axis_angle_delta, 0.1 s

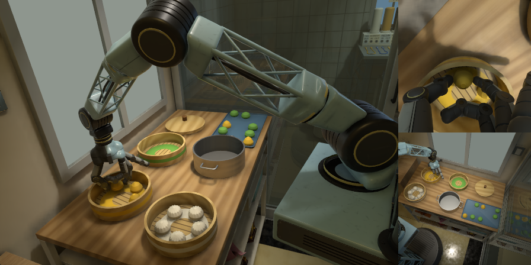R 797 198 48, -1 -3 -100, -48 -87 3, 43, tips 0 -37 175, 30 128 154, 0 29 179, -30 -25 119. Camera 11 672 654, 55 -70 -45, -81 -58 -8

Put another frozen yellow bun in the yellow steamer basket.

position: 0.0 0.0 -1.0; rotation: 0.35 -0.94 0.03 0.2; gripper: 2.7; thumb: 0.0 0.6 -0.1; index: 0.0 0.0 0.0; middle: 0.0 -0.4 -0.1; ring: 0.0 0.0 0.0
